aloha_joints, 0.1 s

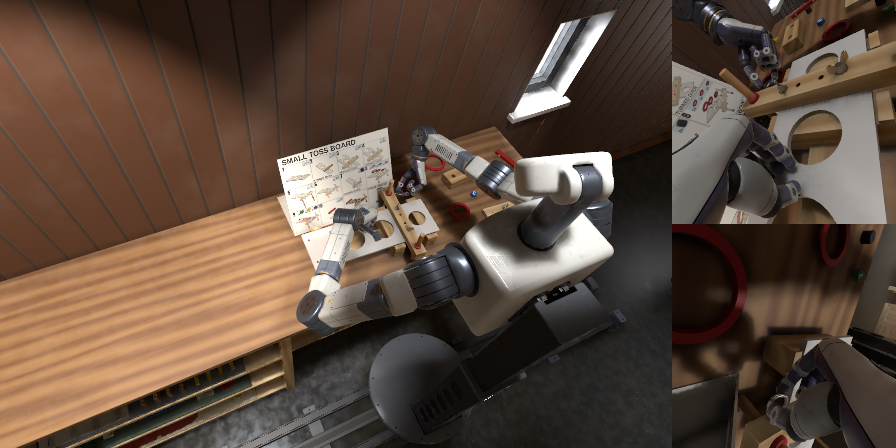R joints 54 5 -36 31 58 -104 139, 577 -83 82, -5 76 -65, -74 -46 -49, 3, tips 16 34 124, 15 61 125, 6 44 74, -10 40 66, -21 39 60. L joints 21 38 -44 101 60 -50 -26, 480 112 80, 5 -10 -99, -49 86 -11, 13, tips 16 -33 124, 21 -61 126, 4 -61 125, -13 -62 122, -27 -64 109. Torso joints 829. Base. Camera -200 616 1362, 48 -27 -84, -40 -91 6
[0.369, 0.671, -0.768, 1.754, 1.048, -0.864, -0.462, 0.13, 0.016, -0.033, 0.124, 0.021, -0.061, 0.126, 0.004, -0.061, 0.125, -0.013, -0.062, 0.122, -0.027, -0.064, 0.109, 0.934, 0.081, -0.631, 0.548, 1.019, -1.815, 2.426, 0.03, 0.016, 0.034, 0.124, 0.015, 0.061, 0.125, 0.006, 0.044, 0.074, -0.010, 0.040, 0.066, -0.021, 0.039, 0.060, 0.829, 0.000, 0.000, 0.000]

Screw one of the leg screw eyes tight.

[0.357, 0.663, -0.778, 1.709, 1.065, -0.835, -0.508, 0.28, 0.012, -0.020, 0.126, 0.021, -0.061, 0.125, 0.004, -0.061, 0.124, -0.013, -0.062, 0.122, -0.027, -0.064, 0.109, 0.893, 0.138, -0.697, 0.697, 1.037, -1.777, 2.367, 0.00, 0.018, 0.036, 0.124, 0.015, 0.060, 0.125, 0.006, 0.044, 0.074, -0.010, 0.040, 0.065, -0.021, 0.039, 0.060, 0.829, 0.000, 0.000, 0.000]
